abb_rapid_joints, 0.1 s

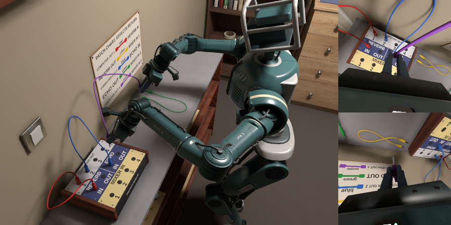R joints 87 5 -65 90 55 -100 59, 523 57 254, 54 13 -83, -25 97 -1, 13. L joints 109 61 -98 97 78 -68 39, 585 332 232, 58 0 -81, 0 -100 0, 13. Torso joints 376. Base. Camera 258 1042 1078, 11 -72 -69, -99 -14 -1
T_ROB_R: MoveAbsJ [87.2,5.3,-65.4,90.3,54.9,-99.8,59.1], vmax, fine, tool0;
T_ROB_R: g_MoveTo 12.5;
T_ROB_L: MoveAbsJ [108.6,60.8,-98.2,96.6,78.3,-68.3,38.6], vmax, fine, tool0;
T_ROB_L: g_MoveTo 12.6;
Set_torso [375.8];
Set_base [0.0,0.0,0.0];

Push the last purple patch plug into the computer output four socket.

T_ROB_R: MoveAbsJ [87.2,5.4,-65.4,90.5,54.9,-99.8,59.2], vmax, fine, tool0;
T_ROB_R: g_MoveTo 0.0;
T_ROB_L: MoveAbsJ [108.6,60.8,-98.2,96.8,78.2,-68.4,38.7], vmax, fine, tool0;
T_ROB_L: g_MoveTo 0.0;
Set_base [6.3,25.8,6.4];
